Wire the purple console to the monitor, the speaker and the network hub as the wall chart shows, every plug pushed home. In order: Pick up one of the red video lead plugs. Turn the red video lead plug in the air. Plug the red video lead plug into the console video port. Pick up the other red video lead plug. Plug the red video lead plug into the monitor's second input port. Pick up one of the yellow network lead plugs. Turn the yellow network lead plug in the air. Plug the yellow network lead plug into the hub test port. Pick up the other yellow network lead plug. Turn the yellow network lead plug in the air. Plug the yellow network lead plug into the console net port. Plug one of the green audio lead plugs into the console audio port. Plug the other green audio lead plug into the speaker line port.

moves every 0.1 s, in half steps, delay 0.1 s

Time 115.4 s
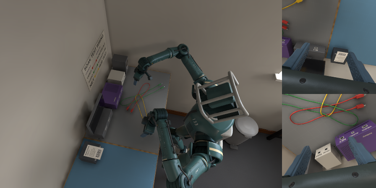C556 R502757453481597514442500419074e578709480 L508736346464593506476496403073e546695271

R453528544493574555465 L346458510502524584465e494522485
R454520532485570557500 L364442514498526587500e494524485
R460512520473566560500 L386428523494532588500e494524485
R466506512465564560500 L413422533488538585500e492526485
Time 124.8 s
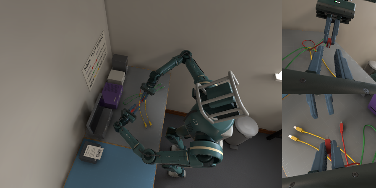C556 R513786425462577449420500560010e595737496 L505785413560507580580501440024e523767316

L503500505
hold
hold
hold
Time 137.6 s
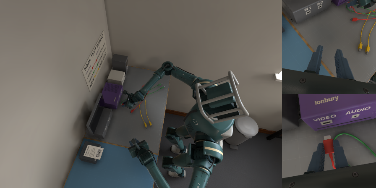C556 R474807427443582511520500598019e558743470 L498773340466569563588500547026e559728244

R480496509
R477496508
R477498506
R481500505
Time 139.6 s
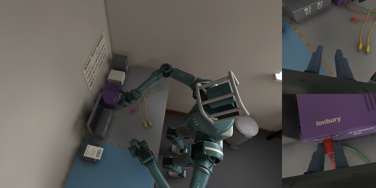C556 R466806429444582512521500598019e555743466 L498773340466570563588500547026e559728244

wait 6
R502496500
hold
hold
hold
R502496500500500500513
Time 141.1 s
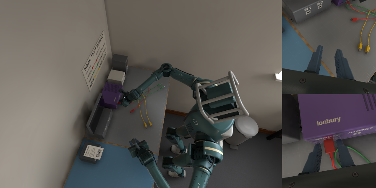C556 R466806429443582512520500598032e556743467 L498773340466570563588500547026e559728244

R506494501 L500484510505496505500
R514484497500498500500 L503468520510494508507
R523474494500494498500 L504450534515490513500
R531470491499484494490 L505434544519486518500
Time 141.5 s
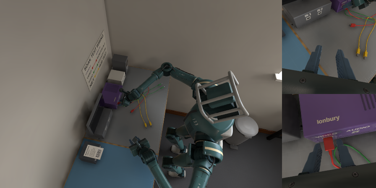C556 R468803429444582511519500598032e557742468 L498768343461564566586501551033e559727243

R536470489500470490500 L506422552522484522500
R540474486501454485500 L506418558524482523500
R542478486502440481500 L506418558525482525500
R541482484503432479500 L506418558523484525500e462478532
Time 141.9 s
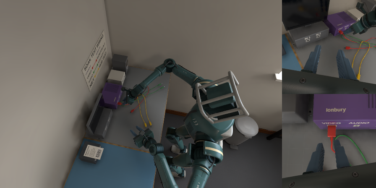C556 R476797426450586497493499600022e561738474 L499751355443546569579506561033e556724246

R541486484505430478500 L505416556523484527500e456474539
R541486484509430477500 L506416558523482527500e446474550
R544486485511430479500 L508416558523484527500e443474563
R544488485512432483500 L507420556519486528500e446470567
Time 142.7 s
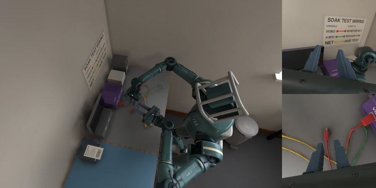C556 R493792420487597481416500554022e562735474 L502719377420501561560512579033e537712268

R504498499 L501492506
hold
hold
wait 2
R500504500
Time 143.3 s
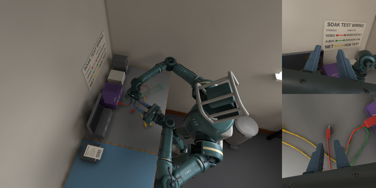C556 R494791420489598482413500550022e561734474 L502717378420498560559513580033e535711271

hold
hold
hold
R497514495500506500497
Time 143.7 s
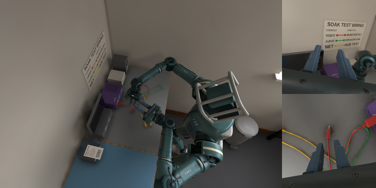C556 R494792420489598482413500550022e561734474 L502717378420498560559513580033e535711271

R491532488500514500500
R485558479500526500500
R481576474500536500500
R481582472500536500500
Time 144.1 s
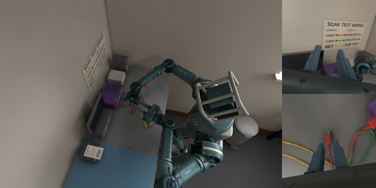C556 R492801417487598483421500561019e559737472 L502717378420498560559513580033e535711271

R482572476500528500500
R486552483500516500500e484516475
R491532490e490508484
R495516495 L500500500
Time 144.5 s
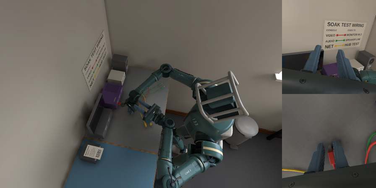C556 R488814412485598486433500574019e555743465 L502717378420498560559513580033e535711271

R500508500500500500481
hold
R500500500
hold
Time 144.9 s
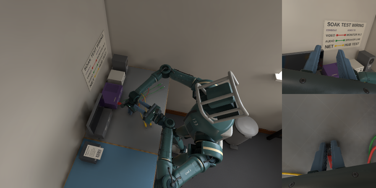C556 R488816412485598486433500574010e554744464 L502717378420498560559513580033e535711271

hold
hold
R500492500 L502510501501496494500
R502482500 L504526501501492485500
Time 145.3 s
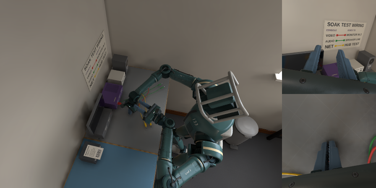C556 R488816412485598486433500574004e554744464 L502718378420499559559513580033e535711271

R506468499500502498500 L509546504504486472500
R507456494497506497500 L513566503507480459500e478490546
R509448486487514491500 L517584504508478449500e476496553
R510446475480522484500 L521596503511476444500e471510550
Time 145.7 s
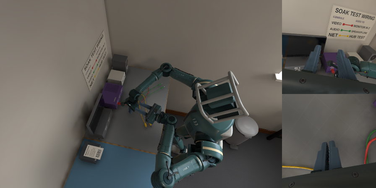C556 R489808411486598484436503576004e555741465 L504729379415517550550497586033e532710278

R512450464470530478500 L521602503517478442500e473526542
R512454458461538476500 L522604505521482441500
R512458456457542477500 L523604503523486443500
R513458454454544480500 L523604503526488446500e484566494
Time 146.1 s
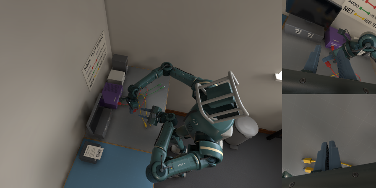C556 R492797403494593463458531585004e556740467 L509751379422546542529468590033e526715286

R515460453451544485500 L521602503528492452500e491570482
R516460455452542489500 L520596507528494456500e496574474
R513462460455538492500 L515582513526498465500e501570477
R510468465462534495500 L511566518521500476500e500560492
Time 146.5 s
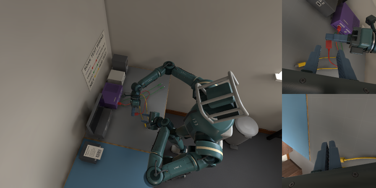C556 R495789393487576436489563577004e561745473 L514772381439562549508443582033e524731283

R508478475471524499500 L504544524513500487500e495540505
R506486484482514500500 L498524525507500494500e494520516
R504494493 L497514521
L497504515
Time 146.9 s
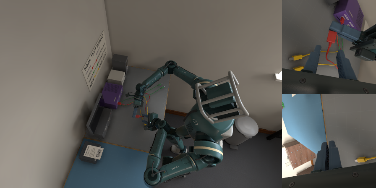C556 R497785389477563426502576564004e566748478 L514781385444563554502436577033e523740283

R500498498500500500500 L498500507
hold
hold
hold
hold
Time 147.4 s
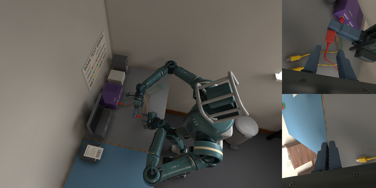C556 R497784388477563426502577564004e566748478 L514781387444563554503436577033e522740285

L494502501
L484504502500502500500
L472508505
L465510507500502502500
L467512508
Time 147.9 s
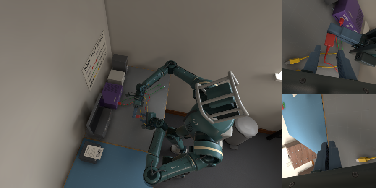C556 R497784388477563426502577564004e566748478 L511782387445563555503436577033e523741285

L473512509e499502502
L483508508e498496507
L491504506
L497502503
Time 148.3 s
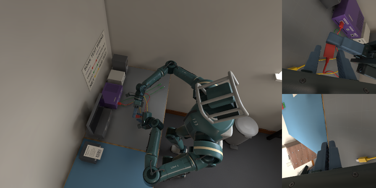C556 R497784388477563426502577564004e566748478 L505784389444562555504436577033e522742285

hold
hold
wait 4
L500500500500502500467
hold
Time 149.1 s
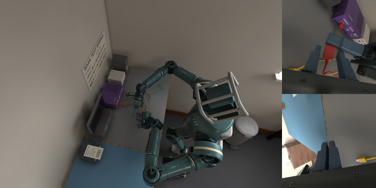C556 R497784388477563426502577564004e566748478 L504784390444562555504436576033e522742286

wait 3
R500500500
hold
hold
R500500500500500500523
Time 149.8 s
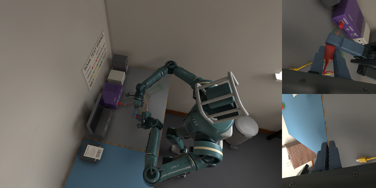C556 R497784388477563426502577564004e566748478 L504784390445562556505436576019e522742285

hold
hold
hold
hold
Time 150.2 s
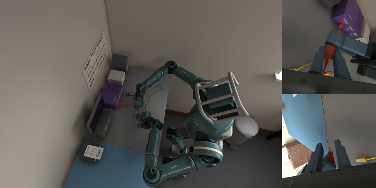C556 R497784388477563426502577564027e566748478 L504784390445562556505436576019e522742285

hold
R501496504
R503492512
R508482525 L496502499496500501500
R514472542504502501500 L485508499492502502500
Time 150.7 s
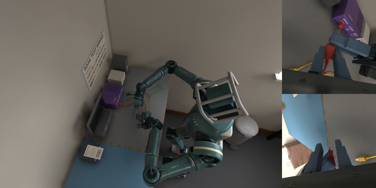C556 R497783390477563426502577564027e567748479 L504784390445562556505436577019e522742285

R519468563511504503500 L471516499484504502500
R526470582520508507500 L454526497473506500500
R534478597531512511500 L437534495461508501500
R538486606543514514500 L422542494453510503500e487464550
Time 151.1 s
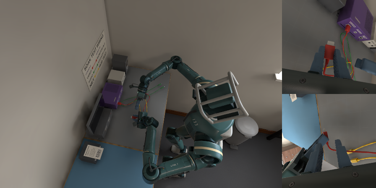C556 R502777405471570435502569572027e575743486 L496789389446570547508449586019e522739288

R541492611547512517500 L416546494452510505500
R542494613550512521500 L414546492452510505500
R542496613550510521500 L420546493456510506500
R540494614550508521500e580486524 L427542497465508507500
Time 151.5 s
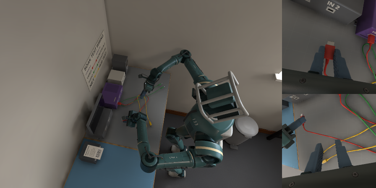C556 R511775429455582465502540591027e592735495 L478799388446581524517482597019e519734301

R538494608548506521500 L438538501474506504500
R536494596544504520500 L453528503484502504500
R529496577535502516500 L468520504492502502500
R519498551523502511500 L482512502
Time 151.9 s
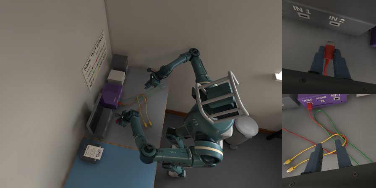C556 R519773451441581495503508600027e609734499 L466806388444582512520500598019e518737312

R510500526514502505500 L490506500
R505500511
L498502500
hold
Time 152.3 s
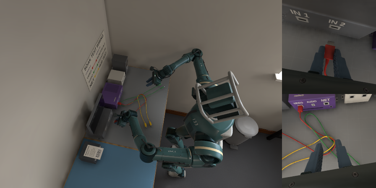C556 R521773456438579502503500600027e615736500 L464807388445582512521500598019e518739314

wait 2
L494500501
L486502503
L479502507
L475502508
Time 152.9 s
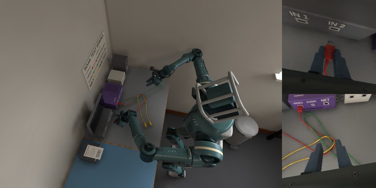C556 R521773456438579502504500600027e615736500 L463808388445582512521500598019e518739315

L473500507
L475500506
L479500505
L483500504
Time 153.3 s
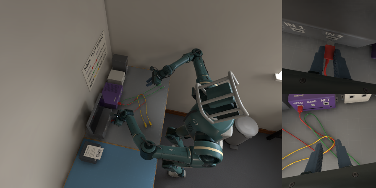C556 R521773456438579502504500600027e615736500 L457808390445583512521500598019e519741319

L486500503
L488498501
L488498501
hold
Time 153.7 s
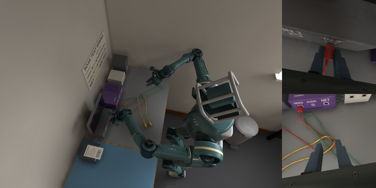C556 R521773456438579502503500600027e615736500 L455808391445583512521500598019e519742320

hold
L486498501
L482498502
L478498503
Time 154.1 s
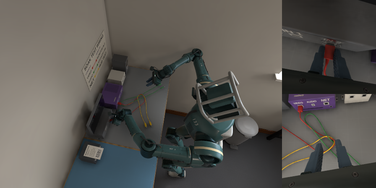C556 R521773456438579502503500600027e615736500 L455808391446583511521500598019e519742321

L478498503
hold
hold
L488498501
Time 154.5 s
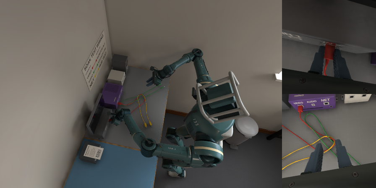C556 R521773456438579502504500600027e615736500 L454808391446583511521500598019e519742322

L492498500
L496498501e500490498
L500498500
hold
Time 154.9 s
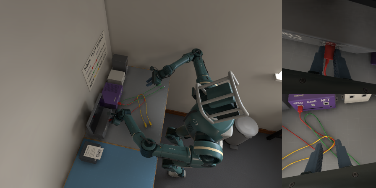C556 R521773456438579502504500600027e615736500 L454808391445583511521500598019e519742322

L500498500
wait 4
L502496500
hold
hold
hold
L502496500500500502513
hold
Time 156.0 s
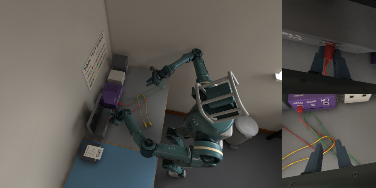C556 R521773456438579502504500600027e615736500 L454808391445583512521500598019e519741321

hold
hold
R499502496500494500500 L502500500
R499504488500486500500 L506494499
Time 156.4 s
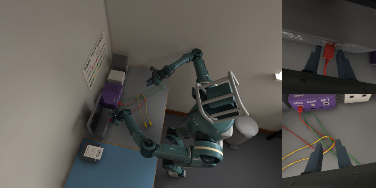C556 R521773456438579502504500600027e615736500 L454808391444582512521500598032e519741321

R500508473500474500500 L513484495500502500500
R502512458500458498500 L522474490500506500500
R503518444500444498500 L527468485501516504492
R502520434500434498500 L531468476501528506500
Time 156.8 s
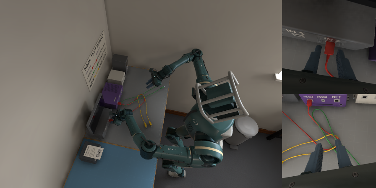C556 R521775451440579490484500599027e615736500 L457804390444582513523500597032e518738317

R502522430501430498500 L533470465504544509500
R503522429502428500500e462496495 L533474457507558511500
R503520437500434500500 L529480458507558511500
R503514452500450500500 L523486468504548507500
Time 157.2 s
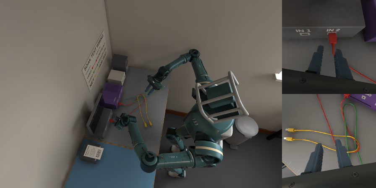C556 R522780436453580463438500578027e609736500 L464798383446578532552500586024e519733298

R501514463500460500500 L519488475503540503500
R502512467500464500500 L517490475502536501500e516492455
R504512466502464500500 L516490473502536501500e517490459
R504512466502464500500 L516490473500536502500e517502459
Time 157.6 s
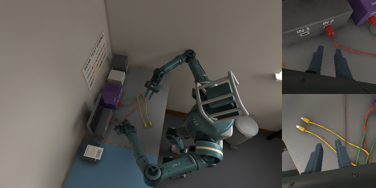C556 R522783427468580450416500554027e601737498 L469795377457575550576500565024e523732284

R502512467500462500500 L516490473500536502500e515516461
R502512467500462500500 L518492473500536502500e516520463
R502512467502464500500 L518492473500538502500e513524470
R502510467502464500500 L518490473500538500500e512526474
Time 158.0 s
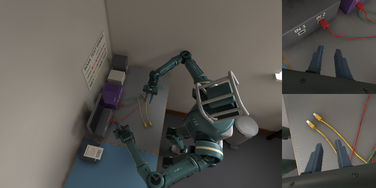C556 R523785419483581443404500528027e592738495 L472793371471574560590500543024e527734276

R504510466500464500500 L518492473502536500500e511526479
R504512466500464500500 L518492473502536501500e510522481
R503514462502460500500 L520490471507542502500
R504516456502454500500 L524486463517550502500
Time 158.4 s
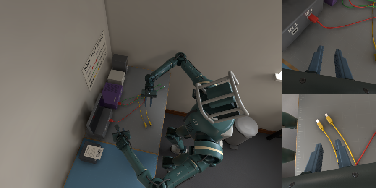C556 R523788412499581442400500501027e583739491 L476791365489574567599500517024e529739270

R502514458500456500500 L527486457531556499500
R501510471500466500500 L525486457544554495500
R503506485502482500500 L524486461553548489500
L522486462556546484500
